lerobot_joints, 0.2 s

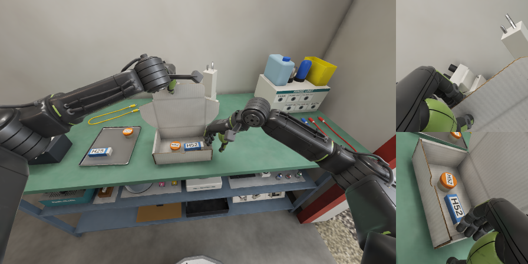R joints 61 43 -56 110 67 -72 12, 488 -114 85, 0 1 -100, 70 71 1, 39, tips 15 20 124, 21 74 125, 4 74 125, -12 75 122, -27 77 109. L joints 93 23 -79 94 33 -76 68, 633 34 258, 47 -1 -88, -88 7 -47, 1, tips 15 -36 124, 21 -51 125, 4 -52 124, -13 -50 122, -28 -54 110. Torso joints 321. Base. Camera 105 -9 516, 73 -8 -68, -10 -99 0
{"right_j1.pos": 60.7, "right_j2.pos": 43.3, "right_j3.pos": -55.6, "right_j4.pos": 109.7, "right_j5.pos": 66.6, "right_j6.pos": -72.2, "right_j7.pos": 11.8, "right_grip.pos": 40, "right_thumb_x.pos": 14.6, "right_thumb_y.pos": 19.9, "right_thumb_z.pos": 124.5, "right_index_x.pos": 20.9, "right_index_y.pos": 73.6, "right_index_z.pos": 125.3, "right_middle_x.pos": 3.9, "right_middle_y.pos": 73.9, "right_middle_z.pos": 125.0, "right_ring_x.pos": -12.3, "right_ring_y.pos": 74.9, "right_ring_z.pos": 121.7, "right_little_x.pos": -27.4, "right_little_y.pos": 76.8, "right_little_z.pos": 109.2, "left_j1.pos": 93.0, "left_j2.pos": 22.7, "left_j3.pos": -78.6, "left_j4.pos": 93.6, "left_j5.pos": 33.4, "left_j6.pos": -76.4, "left_j7.pos": 67.8, "left_grip.pos": 1, "left_thumb_x.pos": 15.5, "left_thumb_y.pos": -35.6, "left_thumb_z.pos": 123.9, "left_index_x.pos": 21.4, "left_index_y.pos": -51.2, "left_index_z.pos": 124.9, "left_middle_x.pos": 4.2, "left_middle_y.pos": -51.7, "left_middle_z.pos": 123.9, "left_ring_x.pos": -13.2, "left_ring_y.pos": -50.0, "left_ring_z.pos": 122.5, "left_little_x.pos": -28.0, "left_little_y.pos": -54.2, "left_little_z.pos": 109.5, "t1.pos": 321.4, "forward.pos": 0.0, "left.pos": 0.0, "turn_left.pos": 0.0}

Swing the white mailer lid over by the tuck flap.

{"right_j1.pos": 60.7, "right_j2.pos": 43.2, "right_j3.pos": -55.7, "right_j4.pos": 109.5, "right_j5.pos": 66.7, "right_j6.pos": -72.4, "right_j7.pos": 11.7, "right_grip.pos": 42, "right_thumb_x.pos": 14.8, "right_thumb_y.pos": 19.8, "right_thumb_z.pos": 124.5, "right_index_x.pos": 20.9, "right_index_y.pos": 73.8, "right_index_z.pos": 125.4, "right_middle_x.pos": 3.1, "right_middle_y.pos": 76.5, "right_middle_z.pos": 126.0, "right_ring_x.pos": -12.4, "right_ring_y.pos": 74.7, "right_ring_z.pos": 121.7, "right_little_x.pos": -27.3, "right_little_y.pos": 76.8, "right_little_z.pos": 109.3, "left_j1.pos": 91.0, "left_j2.pos": 24.6, "left_j3.pos": -80.8, "left_j4.pos": 99.5, "left_j5.pos": 23.5, "left_j6.pos": -76.1, "left_j7.pos": 73.6, "left_grip.pos": 0, "left_thumb_x.pos": 16.4, "left_thumb_y.pos": -49.1, "left_thumb_z.pos": 119.2, "left_index_x.pos": 20.2, "left_index_y.pos": -45.2, "left_index_z.pos": 123.0, "left_middle_x.pos": 4.2, "left_middle_y.pos": -50.5, "left_middle_z.pos": 123.4, "left_ring_x.pos": -12.1, "left_ring_y.pos": -45.8, "left_ring_z.pos": 120.4, "left_little_x.pos": -26.9, "left_little_y.pos": -52.1, "left_little_z.pos": 108.4, "t1.pos": 320.8, "forward.pos": 0.0, "left.pos": 0.0, "turn_left.pos": 0.0}
